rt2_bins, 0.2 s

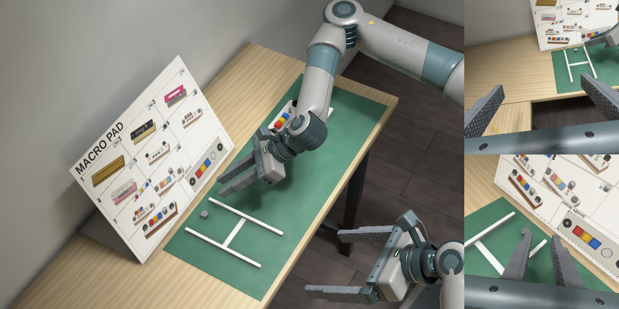R 708 -235 72, 77 2 -64, 2 -100 0, 31. L 534 154 320, 69 -43 -58, -57 -82 -7, 128. Base. Camera 721 806 1423, -2 -64 -76, -100 8 -4

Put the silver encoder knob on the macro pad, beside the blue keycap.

0 138 142 122 127 127 115 193 128 128 128 128 128 128 0 128 128 128
